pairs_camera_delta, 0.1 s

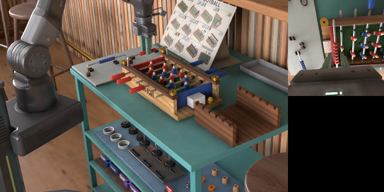R 10 -192 2007, 7 89 46, 53 35 -77, 27. Base. Camera 897, -7 -88 -46

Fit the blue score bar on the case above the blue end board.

position x=-2 y=-15 z=-9 grip=+3 | base forward=+0 left=+0 turn_left=+0.0
